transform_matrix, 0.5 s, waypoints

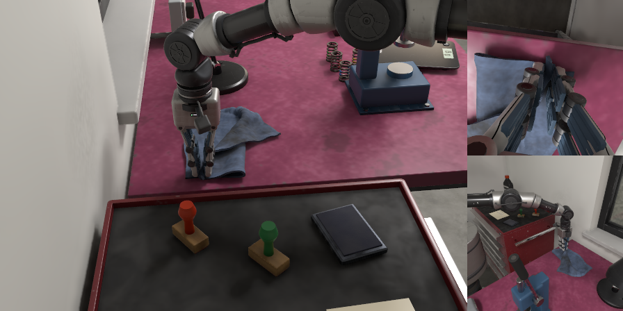R 583 -372 852, 0 0 -100, 98 -19 0, 12. Camera 633 531 1519, -10 -80 -59, -99 16 -4
matrix: 0.194 0.981 -0.002 0.583 0.981 -0.194 -0.001 -0.372 -0.002 -0.002 -1.000 0.852; gripper: 0.012

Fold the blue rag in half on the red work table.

matrix: 0.267 0.963 0.018 0.561 0.964 -0.267 -0.008 -0.391 -0.003 0.020 -1.000 0.893; gripper: 0.054
